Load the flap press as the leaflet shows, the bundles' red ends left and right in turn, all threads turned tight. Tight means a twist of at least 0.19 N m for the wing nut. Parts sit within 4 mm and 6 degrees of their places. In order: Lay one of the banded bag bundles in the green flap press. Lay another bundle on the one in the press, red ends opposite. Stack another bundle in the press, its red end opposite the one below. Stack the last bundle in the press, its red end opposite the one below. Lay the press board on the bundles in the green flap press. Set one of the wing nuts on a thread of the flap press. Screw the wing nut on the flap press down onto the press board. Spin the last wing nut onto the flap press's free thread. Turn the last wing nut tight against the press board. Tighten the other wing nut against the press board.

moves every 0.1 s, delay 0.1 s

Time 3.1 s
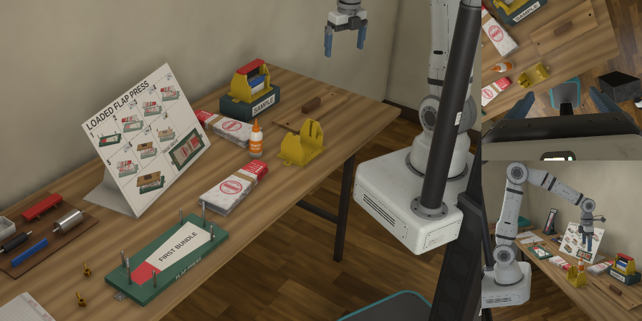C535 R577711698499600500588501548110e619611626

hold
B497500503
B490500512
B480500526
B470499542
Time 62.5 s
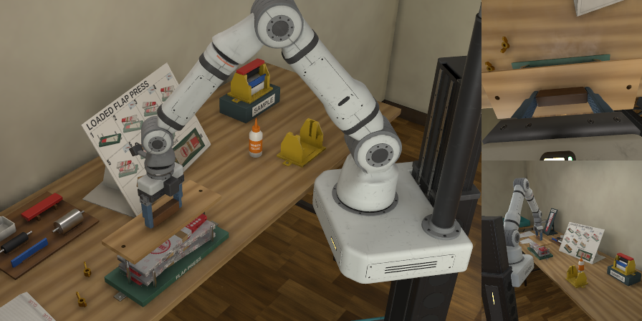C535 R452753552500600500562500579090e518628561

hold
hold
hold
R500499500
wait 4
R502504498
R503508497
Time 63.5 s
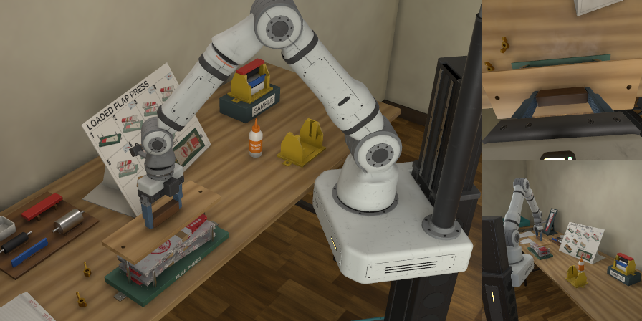C535 R453753552500600500562500579090e517629561

R503510497
R502509498
R502508499
R501506499
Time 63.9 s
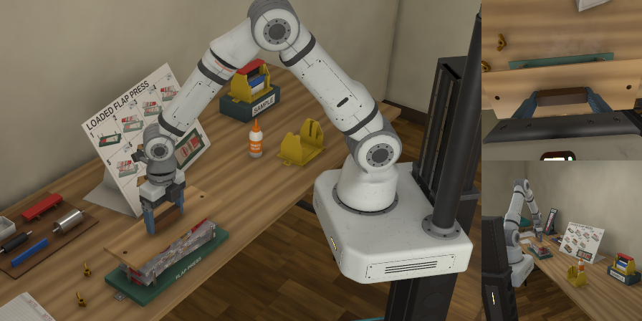C535 R454757551500600500562500579090e516630560

R500503500
hold
hold
hold
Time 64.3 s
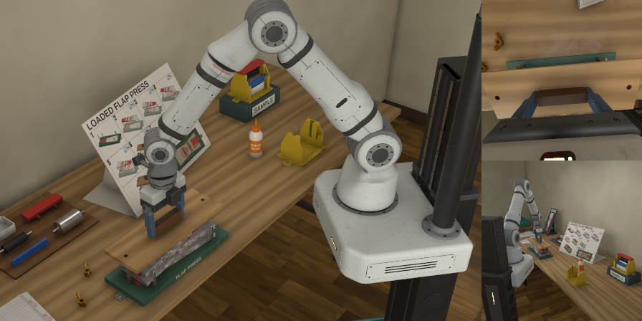C535 R454759551500600500562500578090e515631560

R500505500
R500511500
R500515500
R500514500500500500516
R500508500
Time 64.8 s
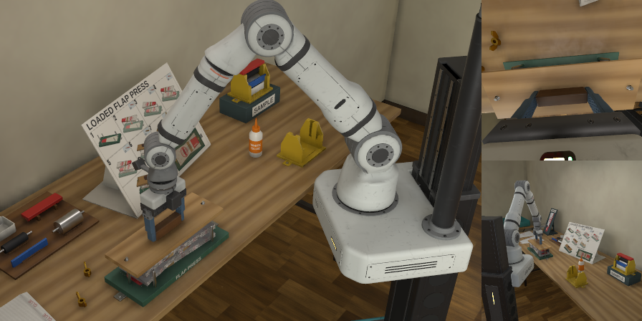C535 R454763551500600500562500578090e512633560

hold
hold
hold
R501500500
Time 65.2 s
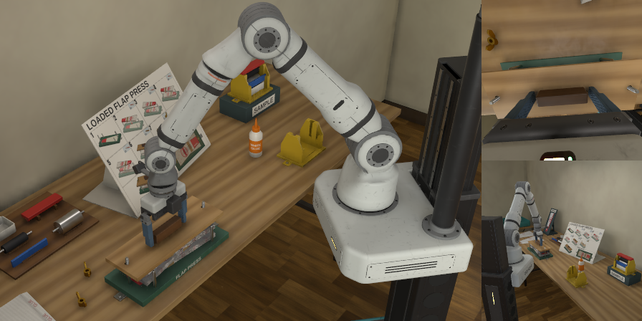C535 R454765551500600500562500578106e511634559

hold
hold
R500500500
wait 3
R500491500
R499480499500500500493
R492469494
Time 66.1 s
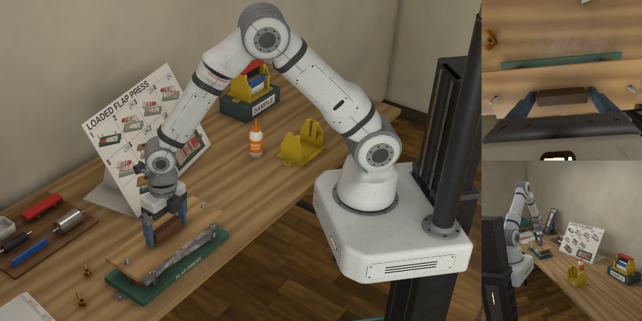C535 R454764551500600500562500579106e512633559

R482466486500499500476
R466473474500498500500
R453483464500497500472
R446491458500497500500
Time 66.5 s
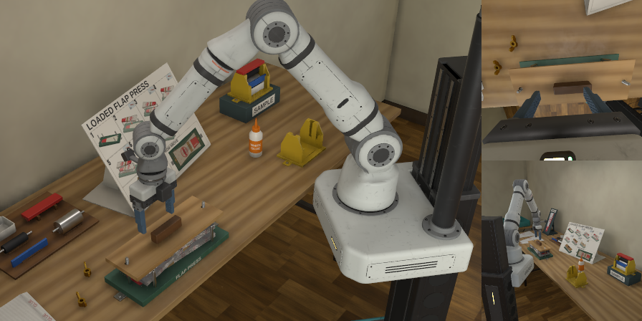C535 R446752545500600500561500579081e514631557

R445495457500497500472
R446498458500497500500
R447504458500496500482
R450518462
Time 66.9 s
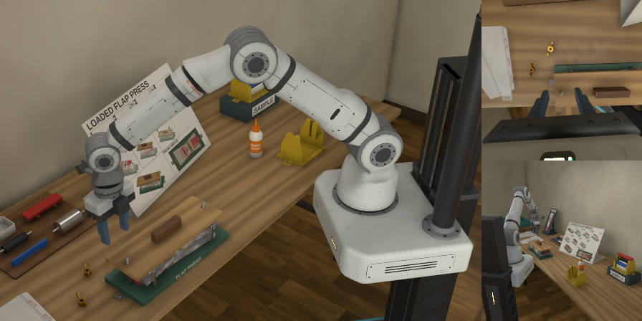C535 R422749524501600500557499582042e499651546

R457533467500497501500
R471545477
R483548487
R493540496
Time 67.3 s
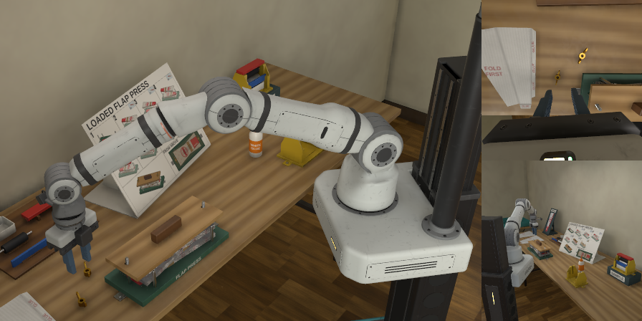C535 R407763512501600501554499584037e488674539

R497527499
R499513500
R500505500
hold
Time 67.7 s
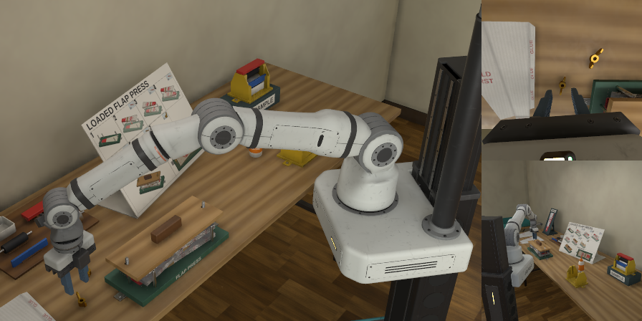C535 R405773511500600501554499584037e487679539

hold
hold
R501508500500497500500
R502517500500496500500
R502524500500496500500
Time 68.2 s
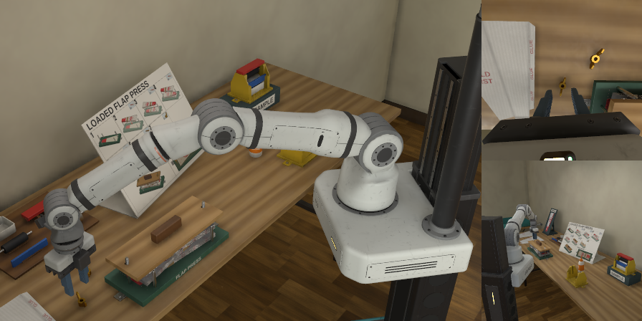C535 R405774511500600500553500585037e487680539

R502525500
R501524501
R500519500
R500510500
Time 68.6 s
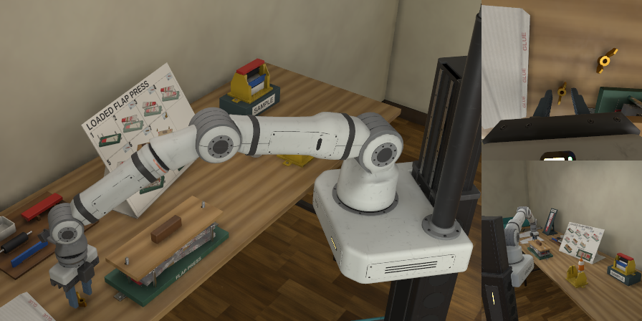C535 R406785511500600500549500587037e485687538

hold
hold
R500500500500499500463
hold
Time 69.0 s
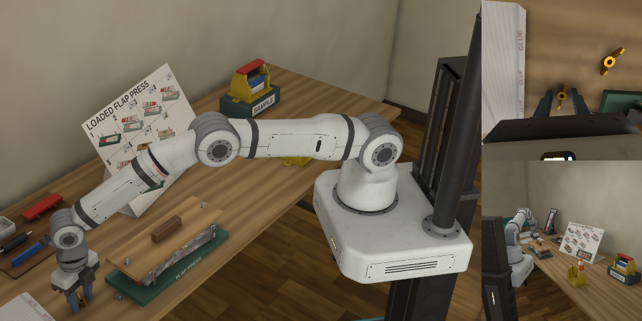C535 R406787511500600500550500587037e485687538

hold
hold
hold
hold
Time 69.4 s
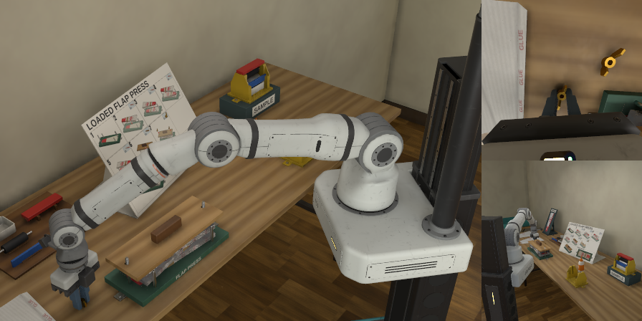C535 R406787511500600500549500587016e485687538

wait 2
R501491500
R501481501500499500500
R504467502500493500500
R508458503500483500500
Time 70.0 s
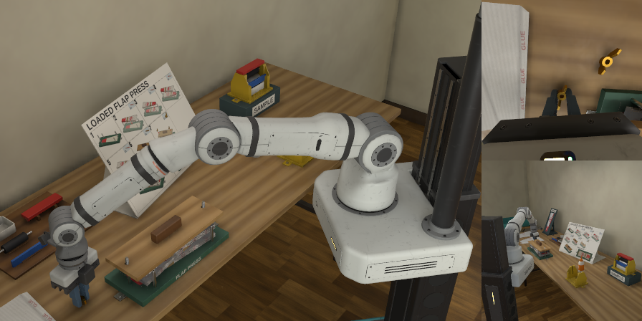C535 R406783511500600500548500588016e485684538

R514452505500468499500
R521453507500455499500
R524457508500449499500
R525462508500448499500
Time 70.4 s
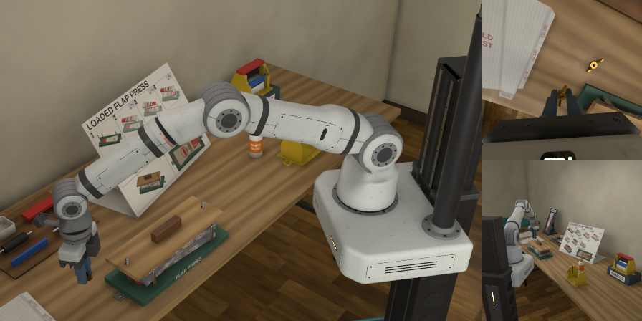C535 R411765513500600500508500600016e491667540

R524470508500447499500
R524478508500447499500
R524486509500447499500
R524492508500448500500
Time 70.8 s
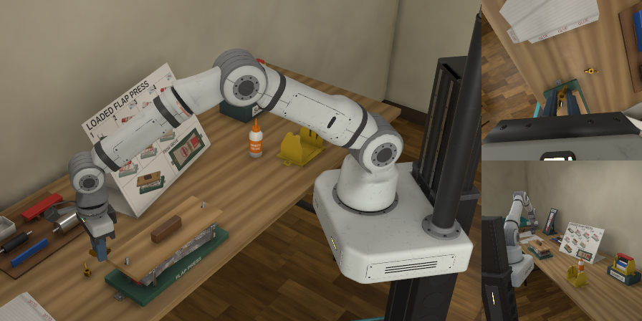C535 R423752517500600500431500572016e501648544

R521499507500453500500
R518503506501459500500
R513506505501470499500
R508506503500480500500
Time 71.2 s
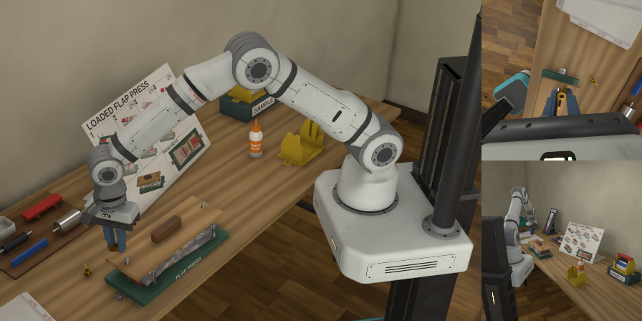C535 R431752520500600500401500516016e505643545

R504505502500490500500
hold
R501501500
hold
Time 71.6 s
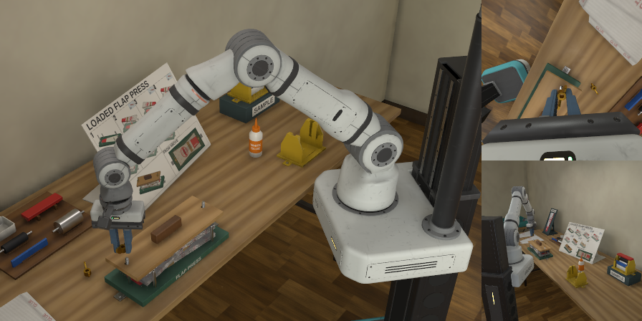C535 R432753521500600500400500503016e506643545

hold
R500499500
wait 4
R501506503
R502512506
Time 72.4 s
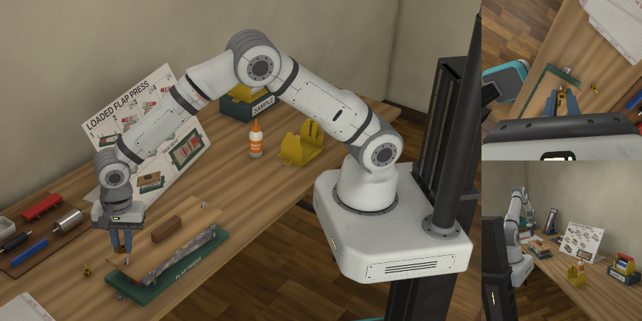C535 R433754521500600500400500504016e505643545

R502517507
R501517505
R501515503
R500513501
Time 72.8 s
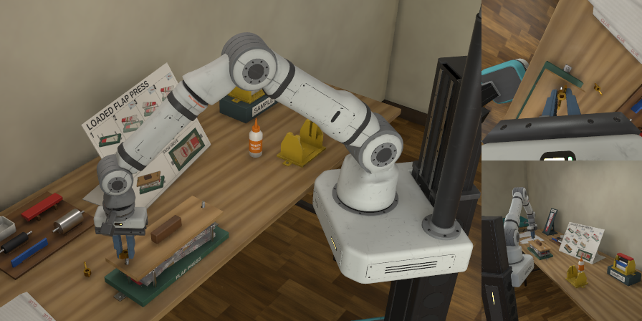C535 R433761523500600500400500504016e503646546

R501512500
R500510499500504500500
R500506499500523500500
R500503500500544500500
